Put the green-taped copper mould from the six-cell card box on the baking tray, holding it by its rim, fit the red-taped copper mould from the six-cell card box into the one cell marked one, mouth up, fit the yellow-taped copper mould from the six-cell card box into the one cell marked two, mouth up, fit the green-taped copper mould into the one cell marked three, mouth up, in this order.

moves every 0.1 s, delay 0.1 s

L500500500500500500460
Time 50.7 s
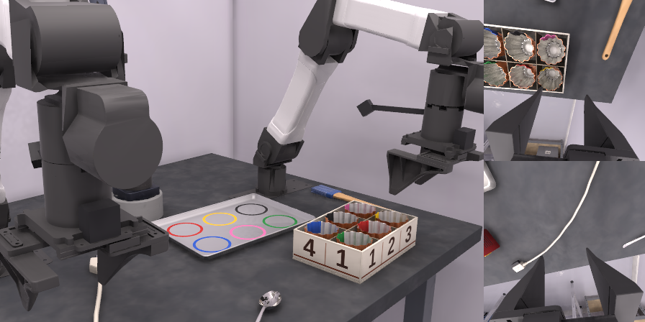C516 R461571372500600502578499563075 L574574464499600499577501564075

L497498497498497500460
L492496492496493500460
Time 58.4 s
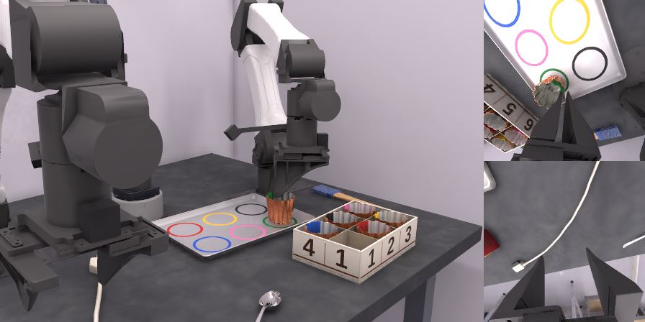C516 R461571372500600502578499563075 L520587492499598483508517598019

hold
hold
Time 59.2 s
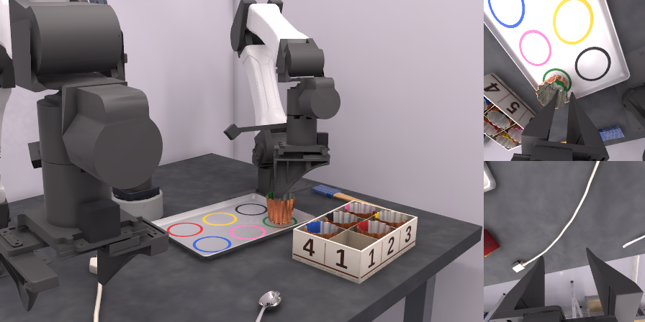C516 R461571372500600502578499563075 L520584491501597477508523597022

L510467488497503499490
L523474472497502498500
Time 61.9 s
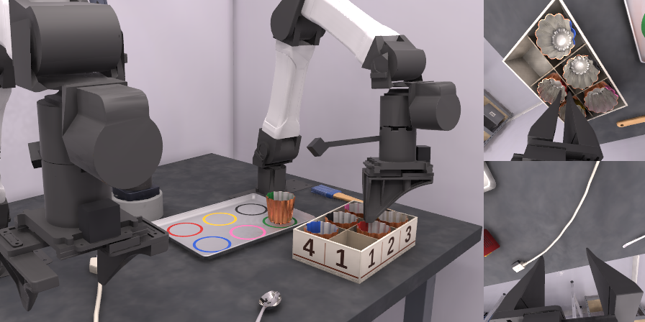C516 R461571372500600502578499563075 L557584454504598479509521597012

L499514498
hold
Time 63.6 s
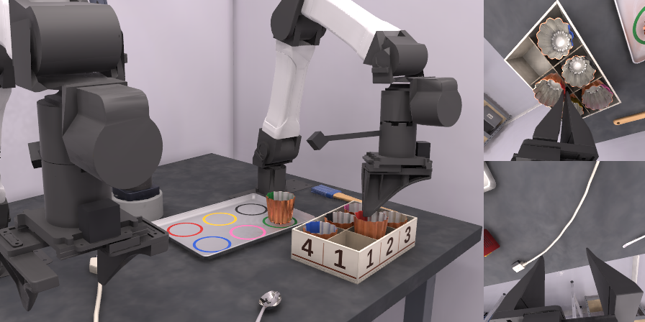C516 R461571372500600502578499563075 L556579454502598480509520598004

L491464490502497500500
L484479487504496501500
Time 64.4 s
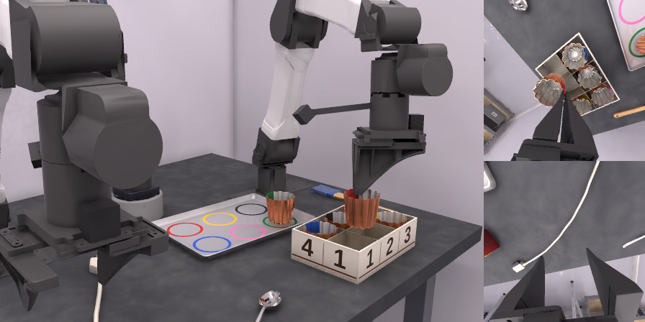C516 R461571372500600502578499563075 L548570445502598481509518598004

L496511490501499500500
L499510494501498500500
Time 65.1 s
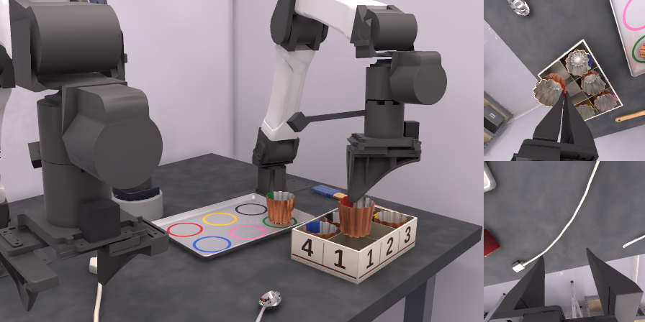C516 R461571372500600502578499563075 L546571443502598483508517598004

L499522493495499502500
L502534495496498503500
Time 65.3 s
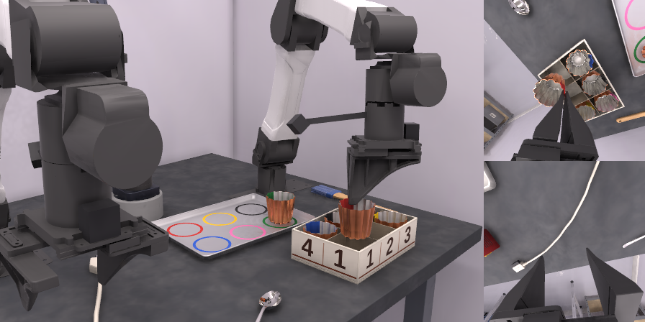C516 R461571372500600502578499563075 L546573443502598482508518598004

L503535496
L502531496497498502500
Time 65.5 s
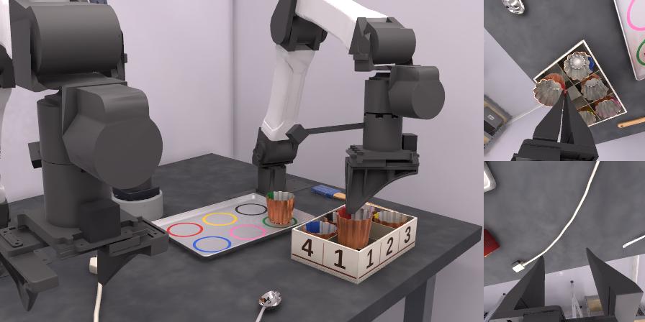C516 R461571372500600502578499563075 L546577444501598483507517598004

L503523495497498502500
hold
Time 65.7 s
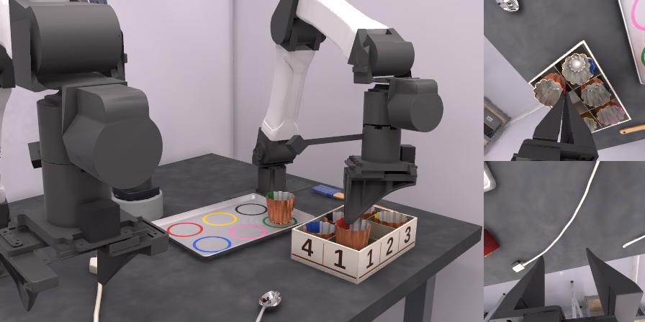C516 R461571372500600502578499563075 L546582444501598482507518598004

hold
hold
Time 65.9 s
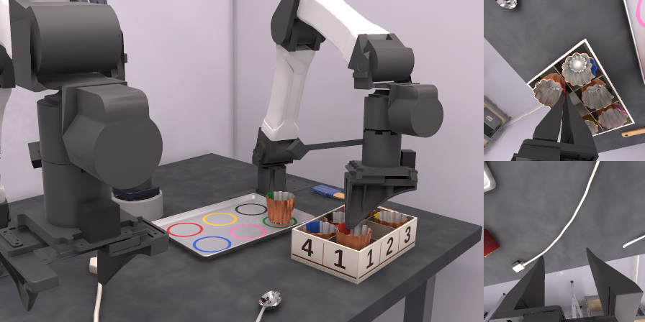C516 R461571372500600502578499563075 L546583443501598481507519598004

L499510496499499503500
L496513497501500505500
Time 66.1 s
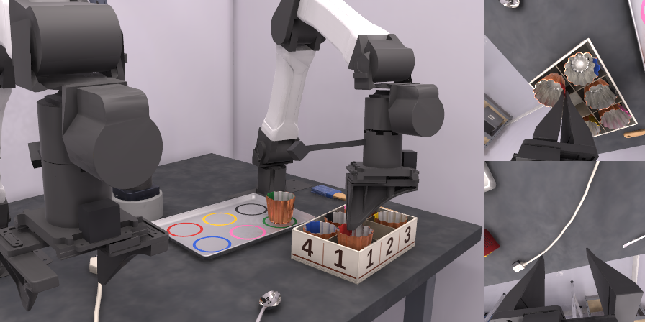C516 R461571372500600502578499563075 L546583443501598480507520598004

L496517498502500505500
L496520498503500505500
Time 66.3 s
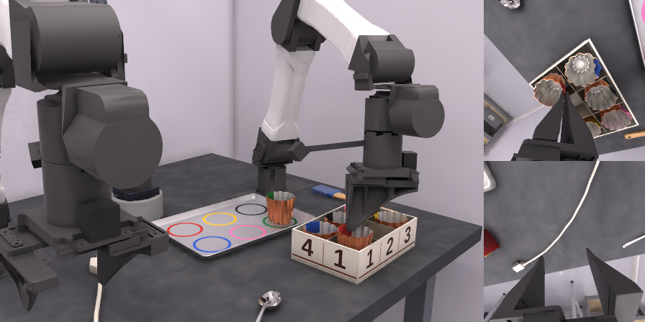C516 R461571372500600502578499563075 L546583443500598480507520598004

L497518498503499505500
L498515498502499504510
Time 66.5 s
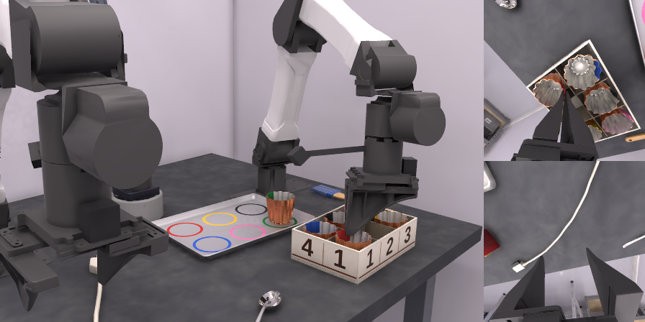C516 R461571372500600502578499563075 L546586443498598483506517598004

L499511498501499503505
hold
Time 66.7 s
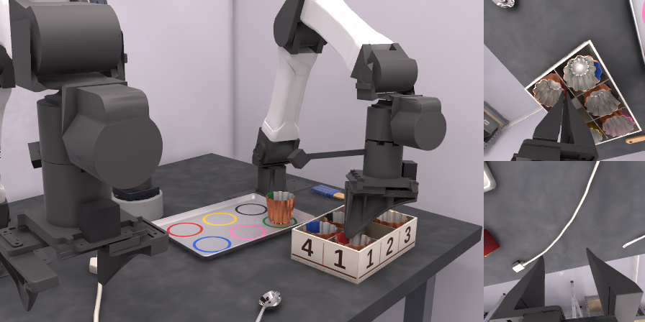C516 R461571372500600502578499563075 L545586443498598482506518598013

hold
hold
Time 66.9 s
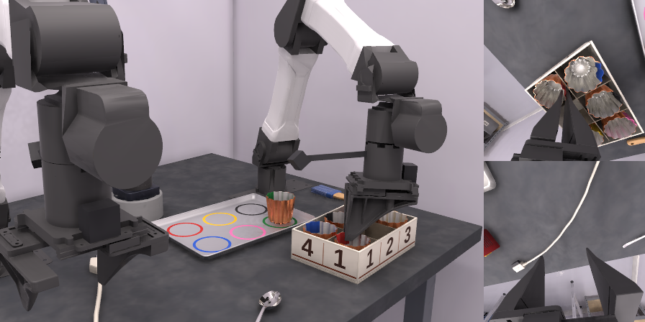C516 R461571372500600502578499563075 L545587442497598483506517598007

hold
L499499506501499500500
L499491511501499499500
L500481510499499498500
L502471508497501497500
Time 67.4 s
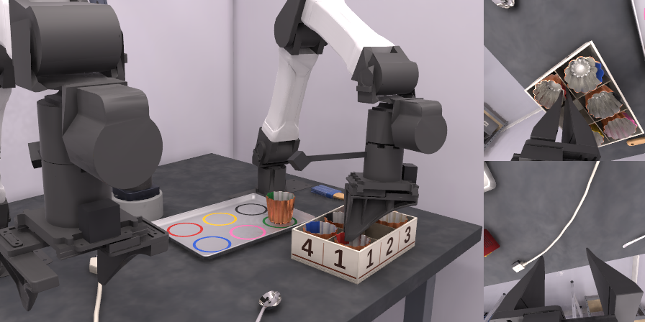C516 R461571372500600502578499563075 L545587442497598483506517598007

L503467507497504496500
L505469505497508495504
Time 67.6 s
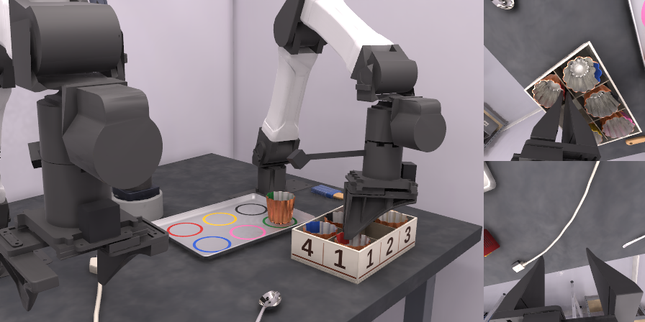C516 R461571372500600502578499563075 L545584443498598482506518598007

L507479506500514495500
L509490507503519495500
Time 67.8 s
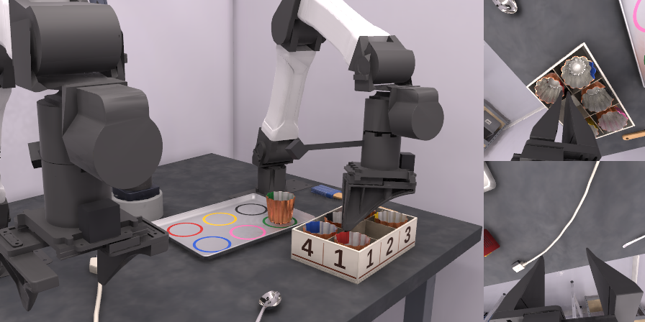C516 R461571372500600502578499563075 L545582444498598482508519598011

L510497510504523494500
L512501512506526493500
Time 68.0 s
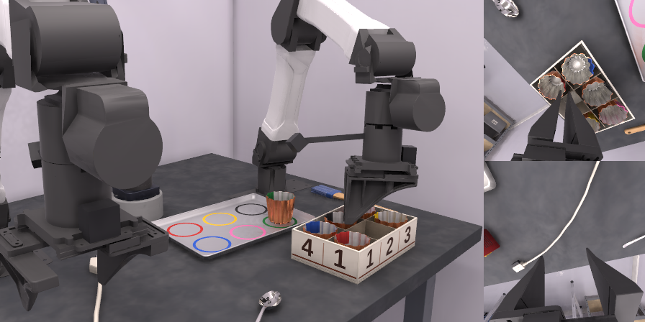C516 R461571372500600502578499563075 L546579444499598481516519597011

L514504514506528493500
L515505515507530493500
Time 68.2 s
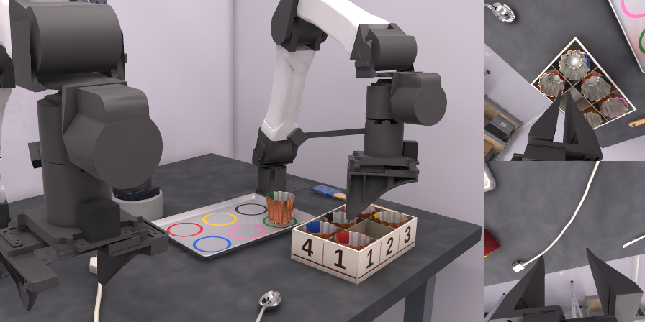C516 R461571372500600502578499563075 L546579445500598481523518596011

L516504516506531493500
L517502516506531492500
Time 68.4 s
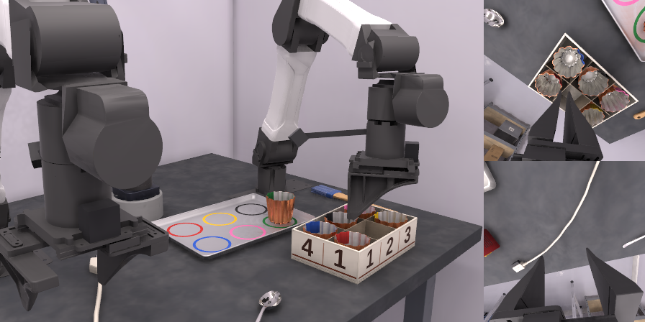C516 R461571372500600502578499563075 L548579446501599483534515593011

L518502515506532492500
L517502516506532492500
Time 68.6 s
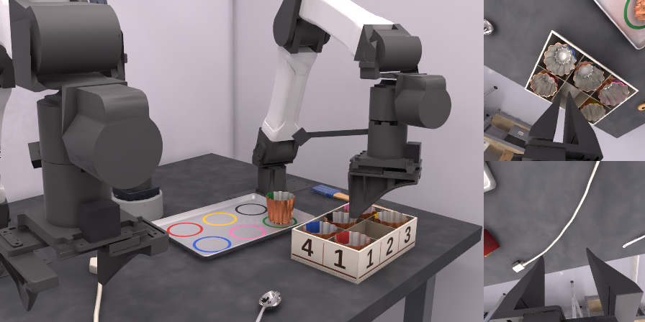C516 R461571372500600502578499563075 L550579448502599485548512587011

L516501518506532492500
L514500521506532493500
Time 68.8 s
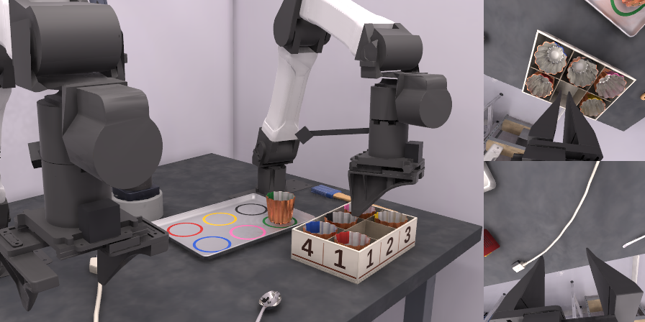C516 R461571372500600502578499563075 L551580449503599486557510582011

L512500520506533493500
L510499518505534492500
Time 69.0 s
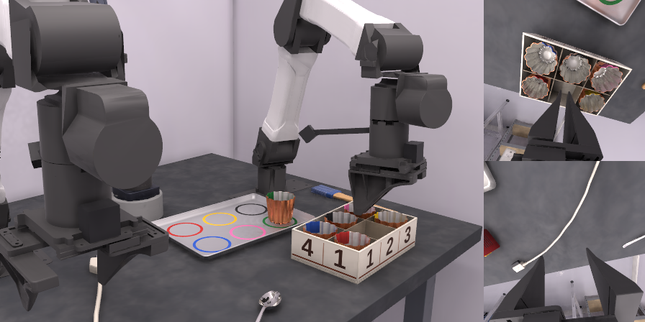C516 R461571372500600502578499563075 L552580451504599487567507574011

L512499513504534491500
L514499509502534490500
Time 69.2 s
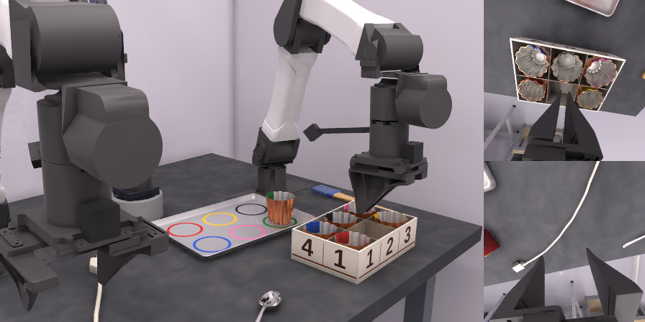C516 R461571372500600502578499563075 L554580453505599488576503565011

L516498508501533490500
L516496507500533489500
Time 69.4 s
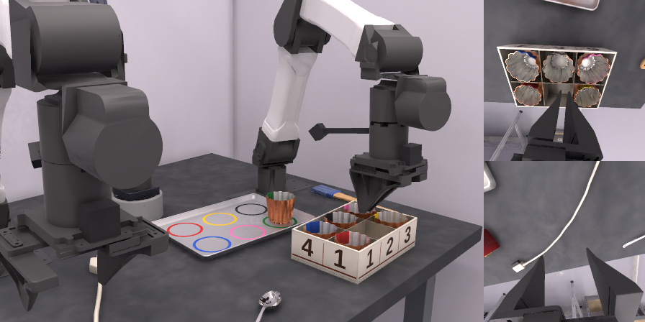C516 R461571372500600502578499563075 L555580455507599490585499552011

L515495506500532489500
L513495505500531490500
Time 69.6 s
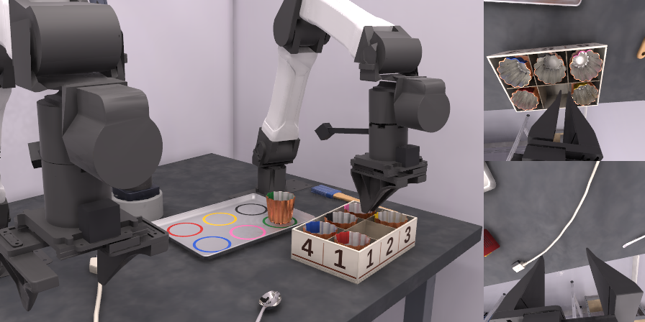C516 R461571372500600502578499563075 L557581456509599490591496541011

L511497504500529490500
L509500503500526491500
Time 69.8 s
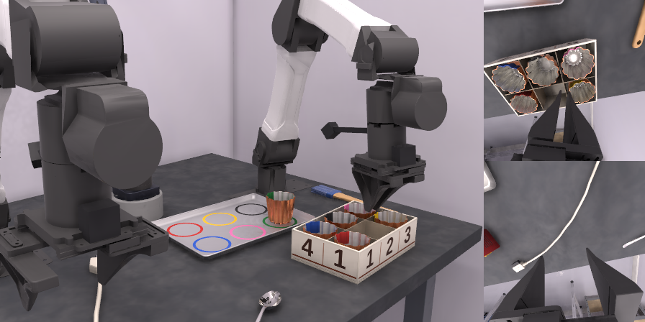C516 R461571372500600502578499563075 L558580457511599489595493530011

L507503503500521493500
L505504503500517494500
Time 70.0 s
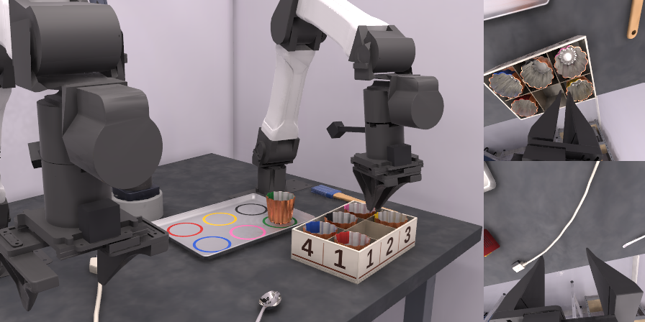C516 R461571372500600502578499563075 L559581457512599489597491522011

L504503501
L503502500499508496500
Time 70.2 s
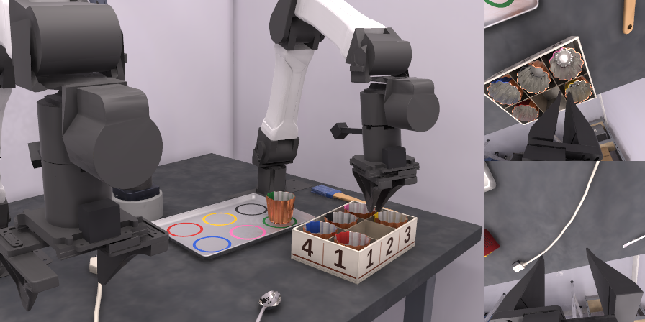C516 R461571372500600502578499563075 L559582458513599489598489514011

hold
hold
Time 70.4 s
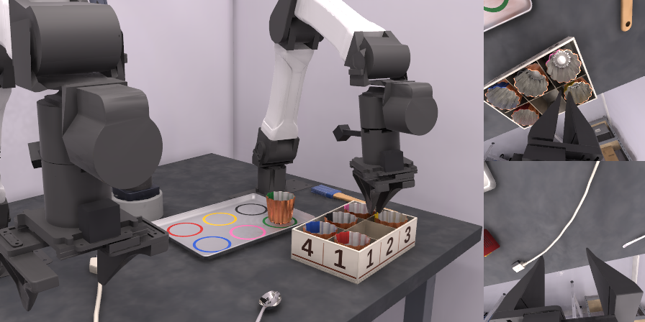C516 R461571372500600502578499563075 L560583458513599489599488510011

hold
hold
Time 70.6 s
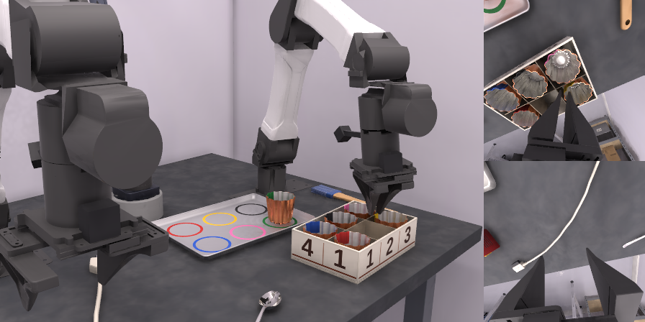C516 R461571372500600502578499563075 L560583458514598489599487509011

L502502499500501498500
L504507499502501498500
L505509499503500498500
L506510499503500497500
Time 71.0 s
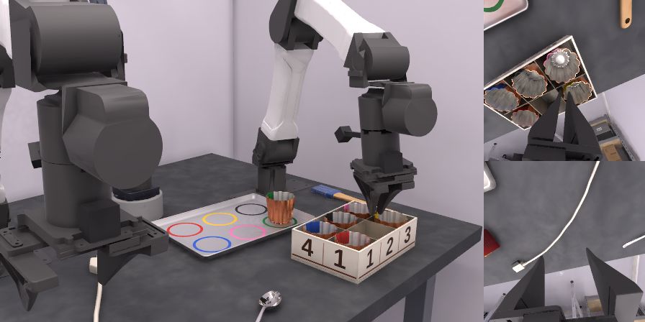C516 R461571372500600502578499563075 L560583458514598489599487509011

L506512499504500497500
L506512499
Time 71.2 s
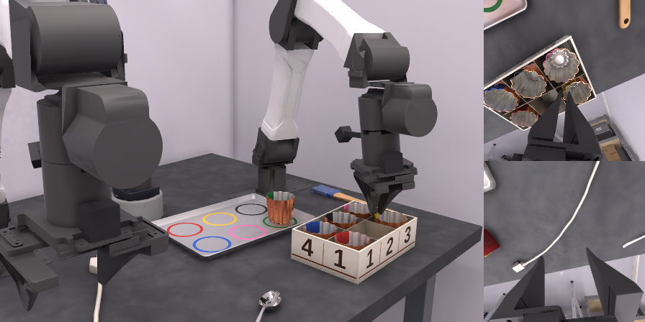C516 R461571372500600502578499563075 L560584458514598490599486509011

L505513499504501498500
L503513500504501499500
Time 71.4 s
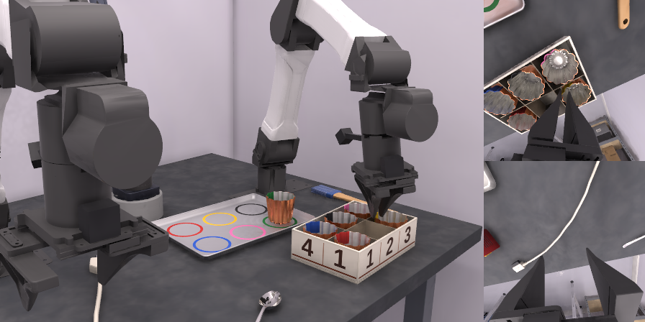C516 R461571372500600502578499563075 L561585459515598491599486509011

L503512500
hold
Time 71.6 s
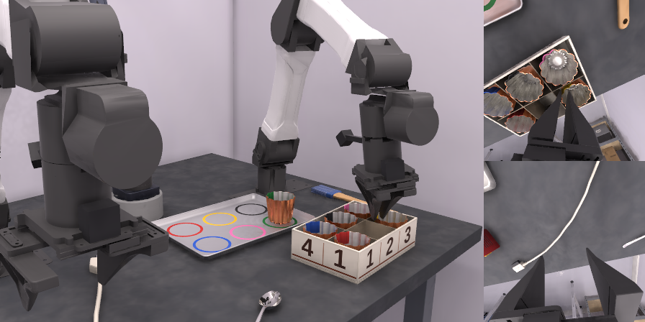C516 R461571372500600502578499563075 L561586459515599493599485509011

L502508499
L502506499502501499500
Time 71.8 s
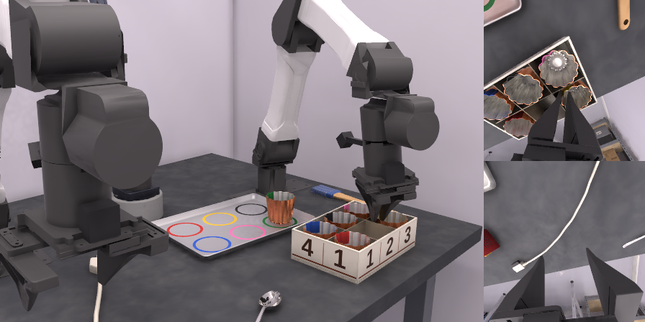C516 R461571372500600502578499563075 L561587459515599494599485509011

hold
hold
L502505499502501499489
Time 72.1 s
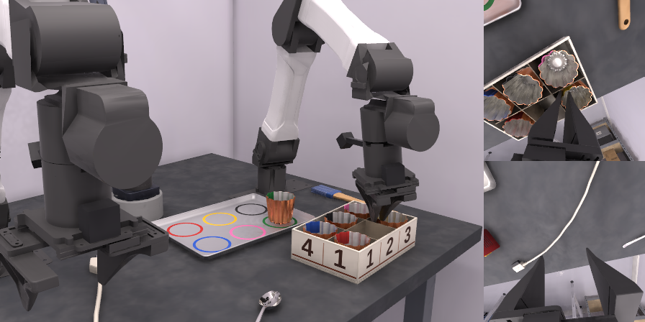C516 R461571372500600502578499563075 L561587459515599494599485509011

hold
hold
